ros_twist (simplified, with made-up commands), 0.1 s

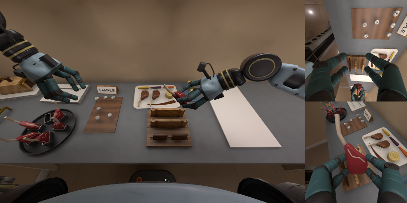R 390 -123 219, 12 68 -72, 93 -33 -16, 41, tips 19 -29 131, 19 29 131, -19 29 131, -19 -23 131. L 376 278 269, -7 -37 -93, 100 -1 -7, 42, tips 19 29 131, 19 -29 131, -19 -28 131, -19 29 131. Base. Head 0 52. Camera 128 0 531, 62 0 -79, 0 -100 0

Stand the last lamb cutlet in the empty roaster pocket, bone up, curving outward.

right_twist: {linear: {x: 0.028, y: 0.157, z: 0.032}, angular: {x: 0.34, y: -0.51, z: 0.26}}
right_gripper: {position: 0.026}
right_thumb: {thumb_x: 0.000, thumb_y: 0.000, thumb_z: 0.000}
right_index: {index_x: 0.000, index_y: 0.000, index_z: 0.000}
right_middle: {middle_x: 0.000, middle_y: 0.000, middle_z: 0.000}
right_ring: {ring_x: 0.000, ring_y: 0.000, ring_z: 0.000}
left_twist: {linear: {x: 0.013, y: -0.226, z: 0.065}, angular: {x: -0.33, y: -0.74, z: -1.69}}
left_gripper: {position: 0.041}
left_thumb: {thumb_x: 0.000, thumb_y: 0.000, thumb_z: 0.000}
left_index: {index_x: 0.000, index_y: 0.000, index_z: 0.000}
left_middle: {middle_x: 0.000, middle_y: 0.000, middle_z: 0.000}
left_ring: {ring_x: 0.000, ring_y: 0.000, ring_z: 0.000}
cmd_vel: {linear: {x: 0.000, y: 0.000}, angular: {z: 0.00}}
head: {pan: 0.00, tilt: 0.00}
